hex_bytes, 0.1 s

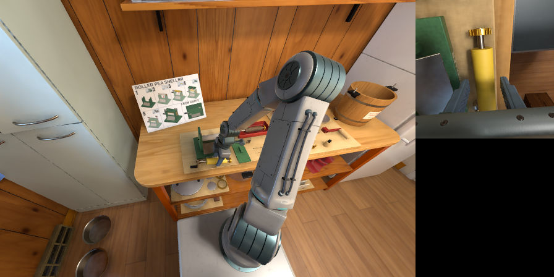R 50 665 448, -21 98 -4, 20 0 -98, 49. Base. Camera 721, 0 74 67, 100 0 0

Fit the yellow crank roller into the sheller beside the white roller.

8067FC80B8008008008E1800800800
